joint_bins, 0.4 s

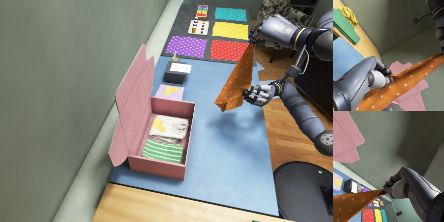R joints 110 -7 -89 61 27 -113 57, 654 -32 1239, 30 -67 -67, 79 -21 57, 0, tips 14 43 124, 22 49 125, 8 51 127, -13 47 121, -28 50 110. L joints 53 -14 -75 64 125 115 -1, 613 -37 1026, 97 11 21, 11 -99 0, 0, tips 14 -41 125, 22 -53 126, 5 -50 126, -12 -47 121, -28 -49 110. Torso joints 652. Base. Camera 812 648 1588, 14 -66 -73, -98 -19 -1

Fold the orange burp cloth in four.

128 132 131 135 129 128 129 0 128 128 128 128 128 128 128 128 128 128 128 128 128 128 128 130 144 118 156 137 128 125 0 128 128 128 128 128 128 128 128 128 128 128 128 128 128 128 128 128 128 128
